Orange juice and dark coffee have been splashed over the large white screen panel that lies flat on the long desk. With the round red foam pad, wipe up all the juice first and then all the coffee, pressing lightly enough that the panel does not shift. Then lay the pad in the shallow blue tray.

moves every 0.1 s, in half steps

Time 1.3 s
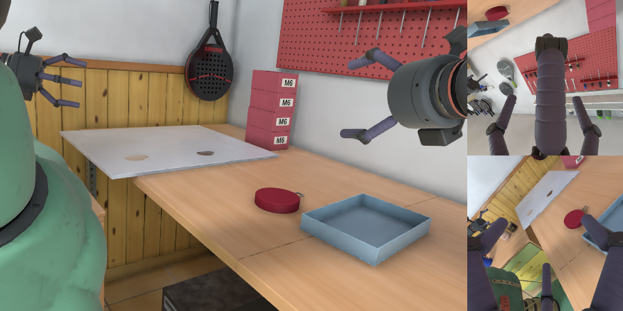C515 R551509386467523592594509531102e522430298 L414521466593517533464512593102e365425429

R499498498 L499498498
L507498497501506502500
L519500495504516505497
L539502494508532509500
L556506493510548512494
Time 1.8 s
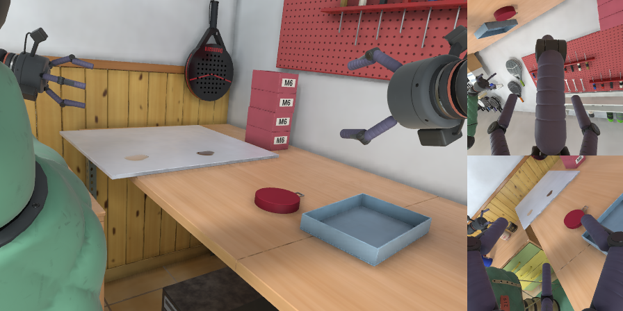C515 R551509386467523592595509531102e522430298 L418522465595520523475508596097e366425430

L571508492514560517500
R499496498 L581510489518568519497
L587510490522572518500
L587512490525574518495
L585514491528574519500
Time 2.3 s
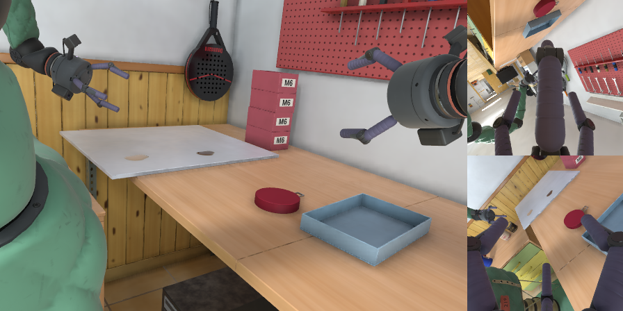C515 R551509386467523592595509531102e521430298 L434525464593531482520496598088e375427437

L583514492531574516495
L583514492532572515500
L583514492534572514495
L581516492536572512500
L580516495537570511495
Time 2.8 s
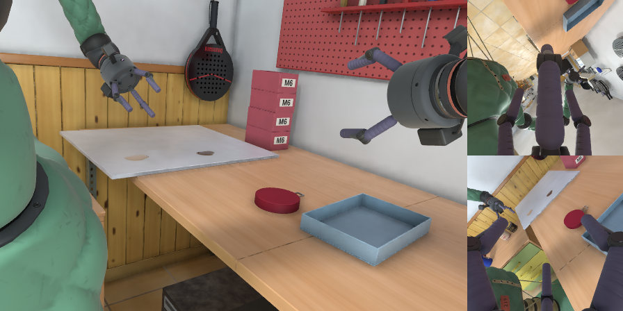C515 R551509386467523592595509531102e521430298 L454529462565552444573479565075e390429445

L580518495539570507500
L580516497541570506494
L579518496541570503500
L579518496541570503495
L578518499542568502500
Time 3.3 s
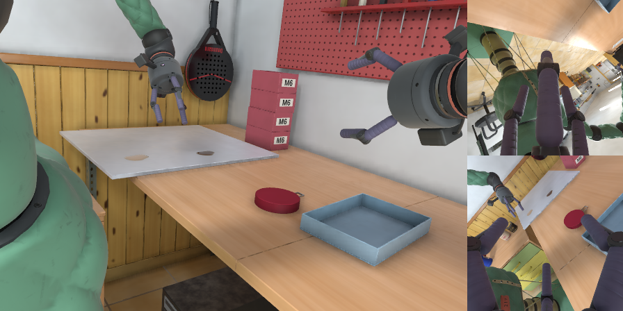C515 R551509386467523592595509531102e521430298 L469533462533570437594471517060e409432448

L580518500543568499496
L578520502543568499500
L578520502543570496496
L578520502542570495500
L578520502542568492497
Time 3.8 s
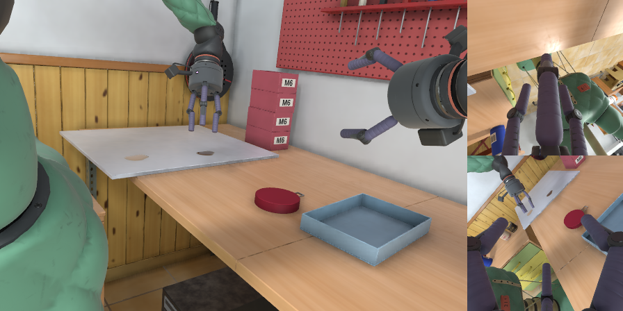C515 R552509386467523592595509531102e521430298 L488538462502589455585474454050e427435446

L578522502542568492500
L579522503544568491500
L581522505542570489500
L578522504541570487496
L578524504541570487500
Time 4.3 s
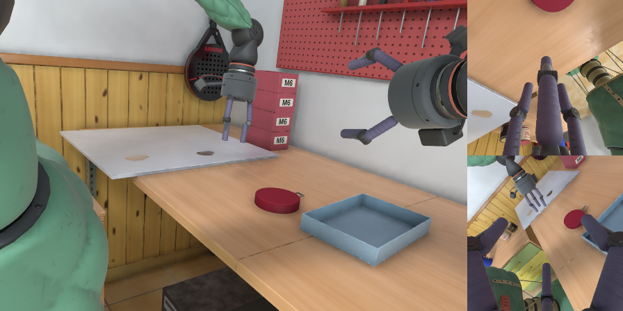C515 R552509386467523592595509531102e521430298 L506544463494599486548490413045e442437439

L578524504541568487500
L579526503540568486500
L578526504540570486500
L577528503539570484500
L577530503539570484500
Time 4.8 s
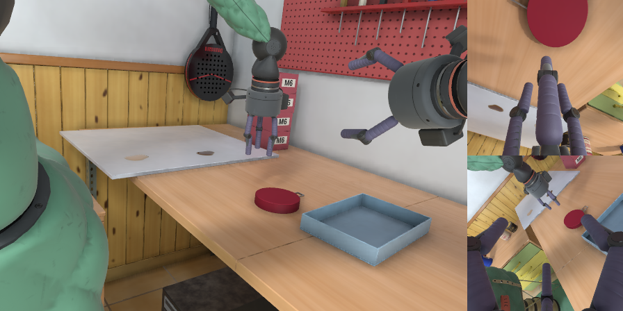C515 R552509386467523592595509531102e521430298 L523550464504599516498516401045e451439433

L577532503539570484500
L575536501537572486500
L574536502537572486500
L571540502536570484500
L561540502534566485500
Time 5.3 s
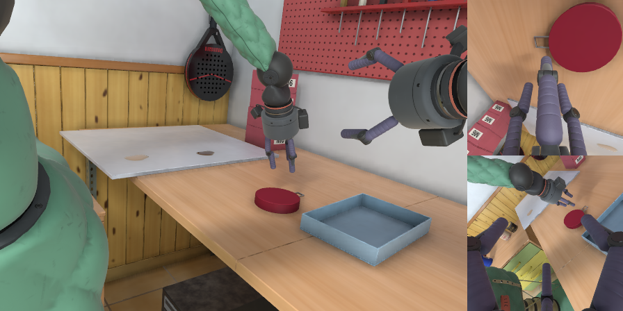C515 R552509386467523592594509531102e521430298 L540558465528590534453544423045e457446430

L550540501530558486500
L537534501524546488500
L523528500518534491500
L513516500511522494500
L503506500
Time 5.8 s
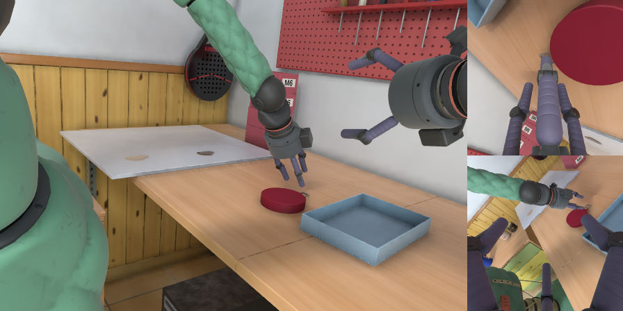C515 R552509386467523592594509531102e521430298 L547565465543583537437556447045e458454429

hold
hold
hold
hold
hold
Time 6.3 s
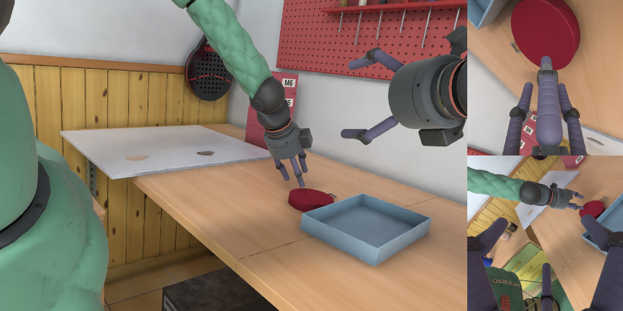C515 R552509386467523592594509531102e521430298 L548565465544582536437557448045e458454429

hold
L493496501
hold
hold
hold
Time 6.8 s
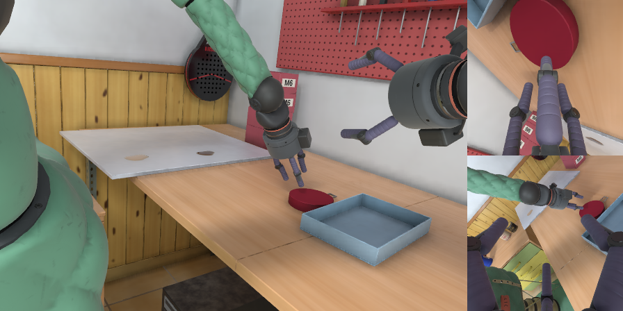C515 R552509386467523592594509531102e521430298 L547565465544582536437557448045e458454429

hold
L515494503
L533494507
L557494511502502499500
L571496512502504499500
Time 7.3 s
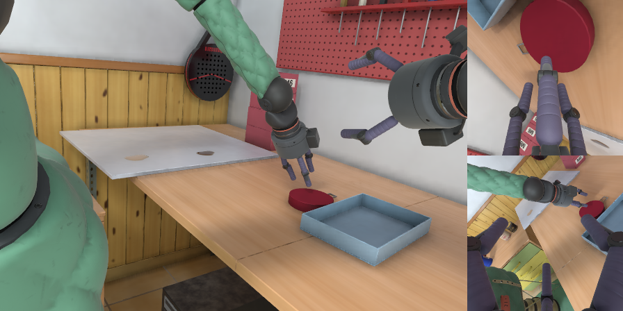C515 R552509386467523592595509531102e521430298 L553565466544582536436557448045e461456429

L578496512502506499500
L576500511500506500500
L562504510500506500500
L546506509
L525504506
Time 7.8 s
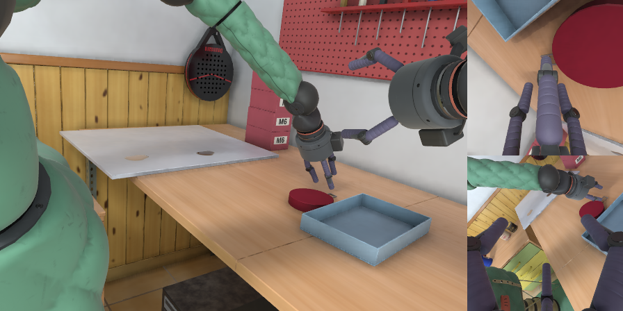C515 R552509386467523592595509531102e521430298 L568566468545582535434557451045e471464429

hold
hold
hold
L505512503
L512526508
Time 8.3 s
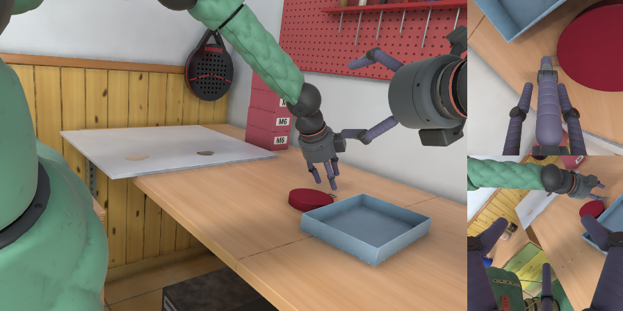C515 R552509385467523592594509531102e521430298 L569567469545582535434557451045e472465429

L516538510
L514536512
L510532510
L508528509
L505518506
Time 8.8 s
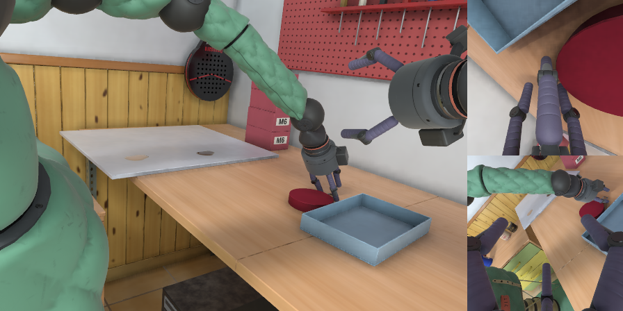C515 R552509386467523592595509531102e521430298 L573575471545582535434557451045e475475429

hold
hold
L496496498499502498473
hold
hold
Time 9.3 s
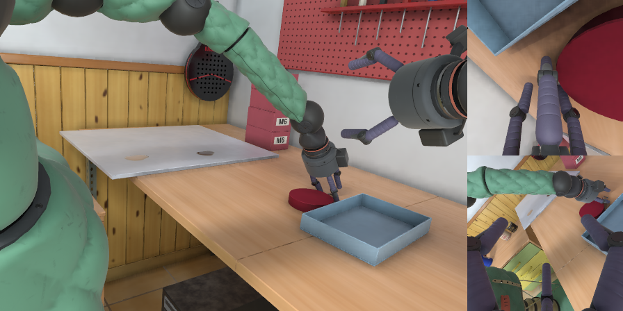C515 R552509386467523592594509531102e521430298 L573576471546582534434557451045e475476429

hold
hold
hold
hold
hold
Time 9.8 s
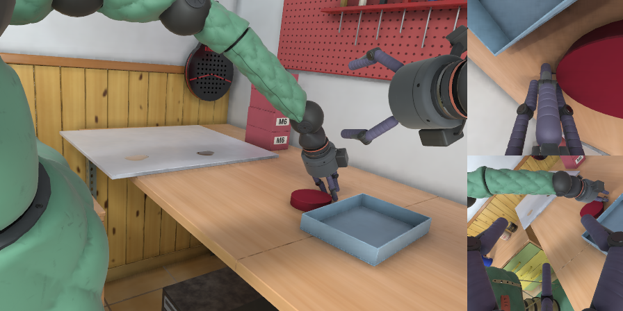C515 R552509386467523592594509531102e521430298 L573576471546582534434557451024e475476429

hold
hold
hold
hold
L497496500500500500507
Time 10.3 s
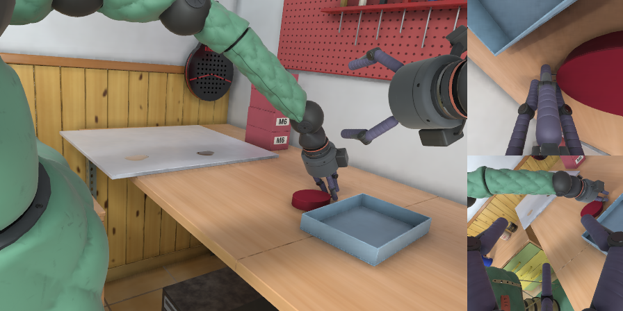C515 R552509386467523592594509531102e521430298 L573576471546582534434557451021e475476429

hold
hold
hold
hold
hold
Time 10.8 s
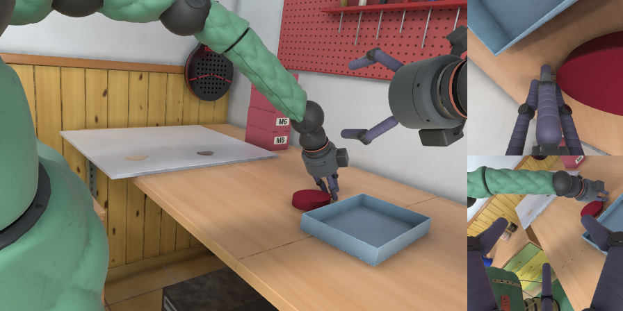C515 R552509386467523592594509531102e521430298 L573576471546582534434557451021e475477429

hold
hold
hold
hold
L485480504500498500490
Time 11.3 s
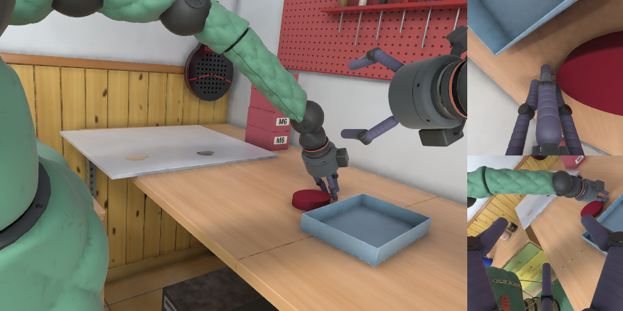C515 R552509386467523592594509531102e521430298 L573576471546582534434557451021e475476429

L472464510500496500500
L449446520500492500500
L427442530500490500500
L404446541500486500500
L389454548498482501494
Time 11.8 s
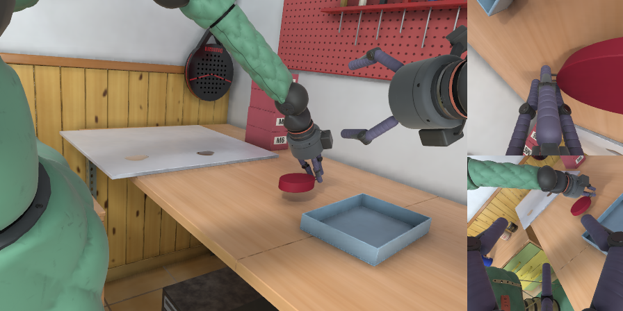C515 R552509385467523592594509531102e521430298 L560566477544582537438558447018e468464432

L380462552497476503500
L377468555497474505500
L374474554497470505500
L373478556497470505500
L374482554495466504500
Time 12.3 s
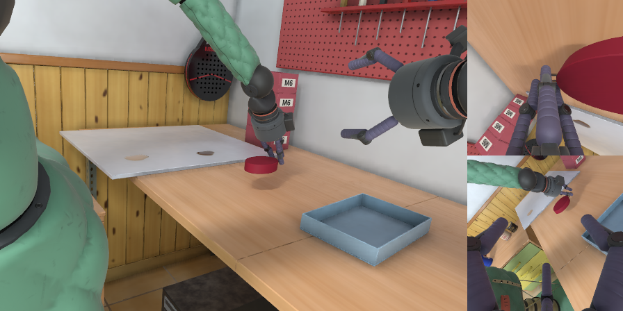C515 R552509386467523592594509531102e521430298 L535560489534583543448555435018e453452438

L373486556495466504504
L373488556497464503500
L373490556497464503500e449478526
L373492556498462501500
L373494556498462501500
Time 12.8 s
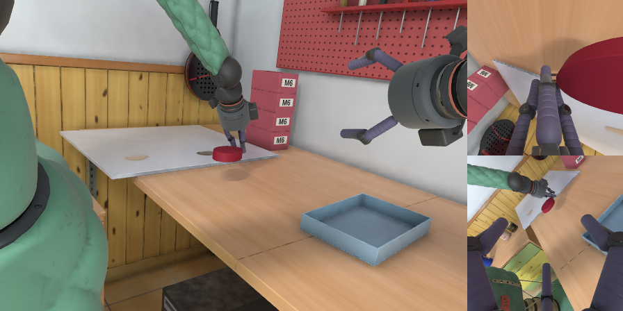C515 R552509386467523592594509531102e521430298 L508558501521585549467553422018e440446442

L373496556498462501500
L374498554498462501500
L376500553498464501500
L376502553500464500500
L376502553503466500500
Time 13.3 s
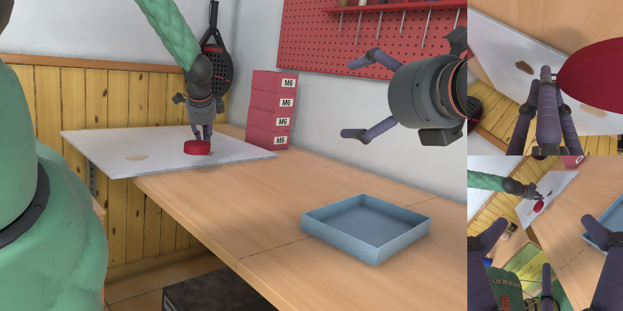C515 R552509386467523592594509531102e521430298 L484558512509585552487552416018e428444446

L376502553503466500500
L376504553504470502500
L377506555506472501500
L376510553507474502500
L378514552506476501500
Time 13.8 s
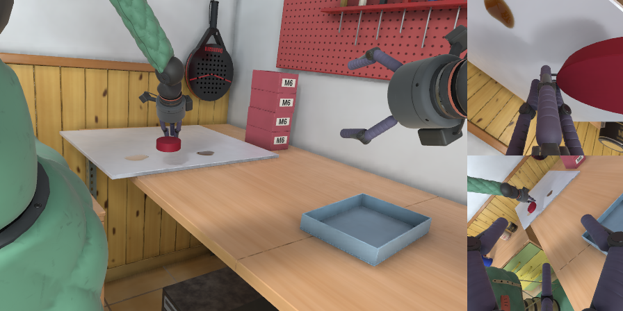C515 R551509386467523592594509531102e521430298 L458560524497584555506555417018e417445449

L379514553506480501500
L382516551504484502500
L393518545503488500500
L410518538
L431514529
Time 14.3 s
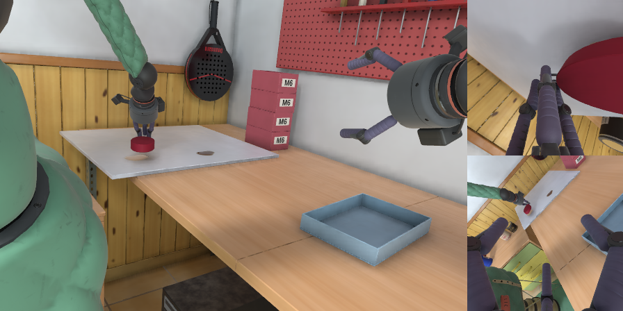C515 R551509386467523592594509531102e521430298 L433565535490582556515557419018e408449452

L451510519
L472504510
hold
hold
hold
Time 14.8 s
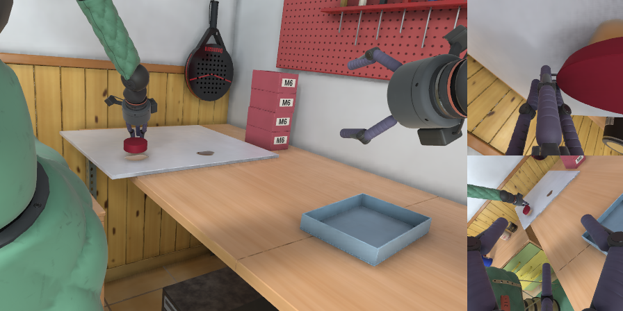C515 R551509386467523592594509531102e521430298 L428567538490582556515557420018e405451453

hold
hold
L500496497
L502496496
hold
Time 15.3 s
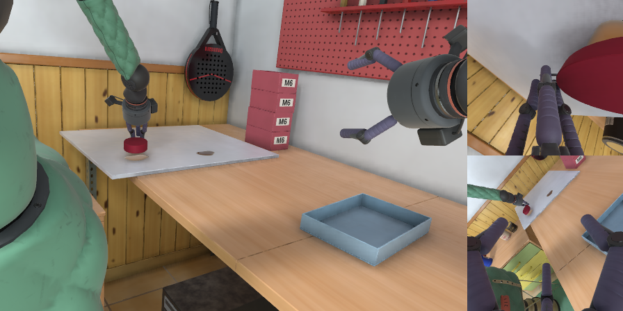C515 R551509386467523592594509531102e521430298 L428567537490582556515557420018e405451453

hold
hold
L500512497
L500528497
L500538497
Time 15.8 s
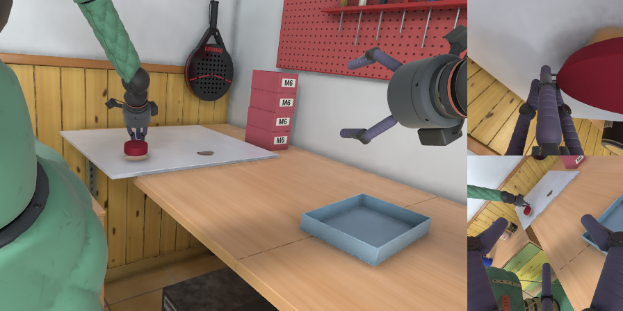C515 R551509386467523592595509531102e521430298 L429570537490582556515557419018e405452454

L500534497
L508520491
L519510485
L527502499
L528502519
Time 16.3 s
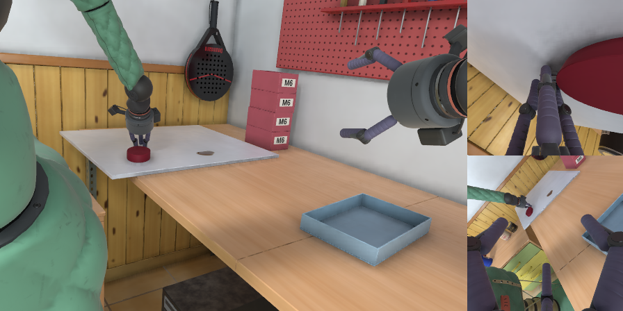C515 R551509386467523592595509531102e521430298 L431573536490582557515558420018e407456454

L506502536
L481500541
L456500525
L443500502
L449500474
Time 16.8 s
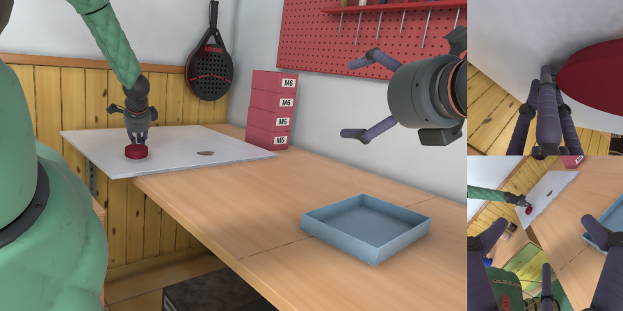C515 R552509386467523592594509531102e521430298 L428573542490582556516557420018e406458457

L461500454
L488500443
L512500444
L537500457
L552498476
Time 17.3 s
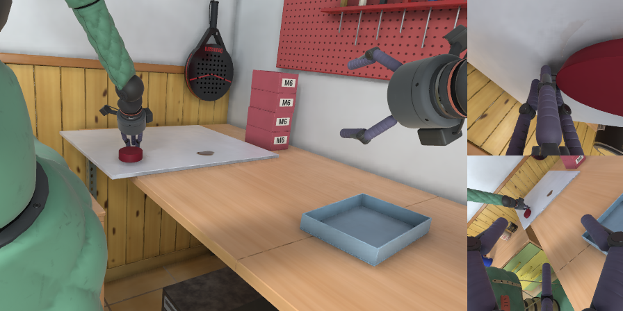C515 R551509386467523592594509531102e521430298 L427573532490582557515558420018e404455452

L561482500498504501500
L569462519500510500500
L582448542500518500500
L598448555500526500500
L610460563500534500500
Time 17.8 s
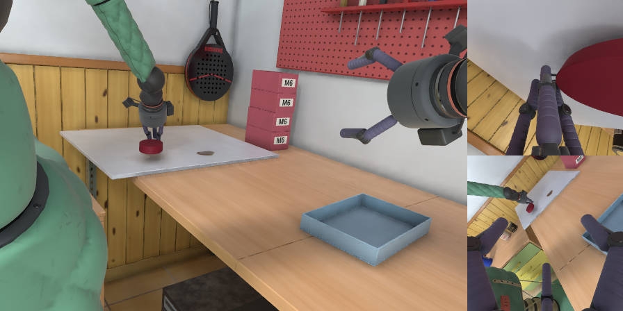C515 R551509386467523592595509531102e521430298 L444566539495582557506557418018e411453454

L616470568502540499500
L619478569502544499500
L619484569502544499500
L619490569502542499500
L615498567502538499500
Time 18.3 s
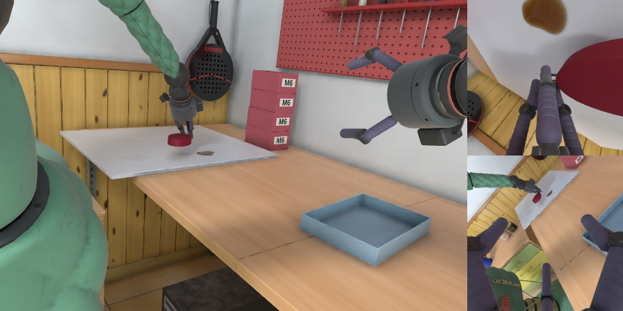C515 R551509386467523592595509531102e521430298 L467563553511582556483557419018e421459462

L607504563502532499500
L598508555502524499500
L579510541502514499500
L559510529
L535504515502502499500
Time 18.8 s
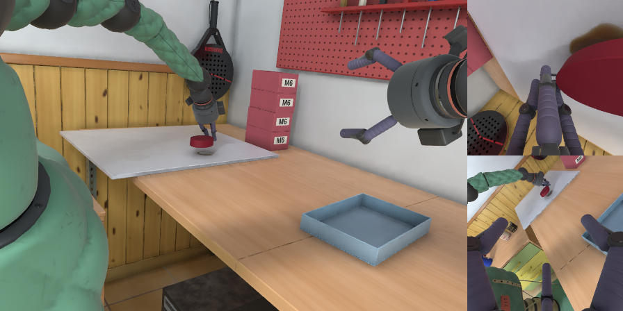C515 R551509386467523592595509531102e521430298 L487566564520582553470557423018e433476465

L515500506
hold
hold
hold
hold
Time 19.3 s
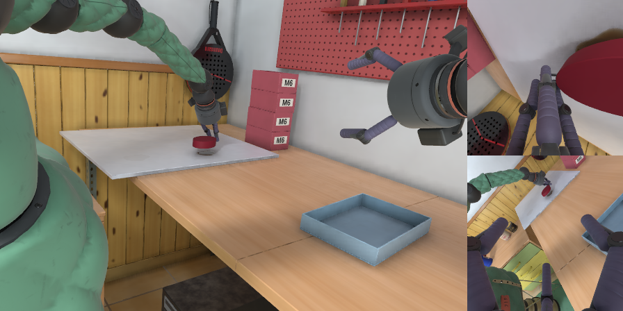C515 R551509386467523592595509531102e521430298 L489567565521582554470557424018e434480465

hold
hold
L496494498
hold
hold
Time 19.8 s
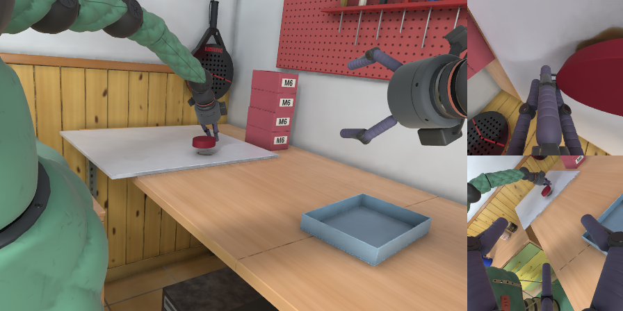C515 R551509386467523592594509531102e521430298 L489566565521582554470557424018e434479465

L497496497
hold
hold
L499512496
L499528496
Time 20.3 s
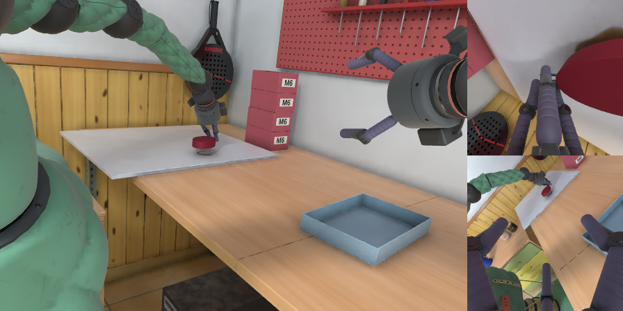C515 R551509386467523592594509531102e521430298 L489568565521582554470557424018e434480465

L499538496
L497534497
L489520496
L484510490
L502502480
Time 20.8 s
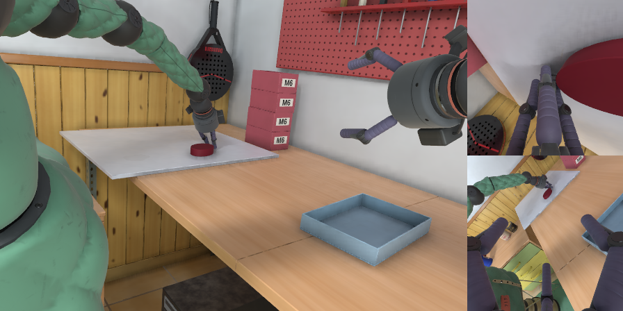C515 R551509386467523592594509531102e521430298 L488573565521582554471558424018e434484465

L524500476
L538500487
L532500508
L504500525
L473500530
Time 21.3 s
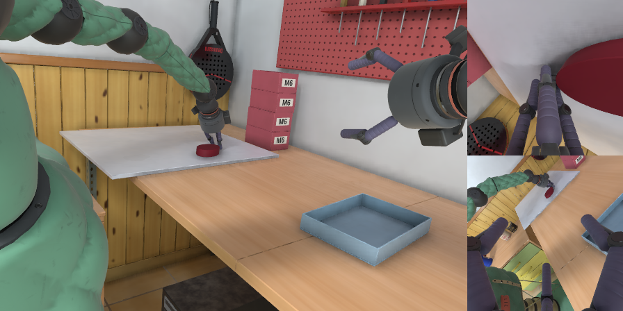C515 R552509386467523592594509531102e521430298 L492573565520582553470557423018e437488464

L449500523
L439498508
L457484481500502500500
L478464453500504500500
L501440425500506500500
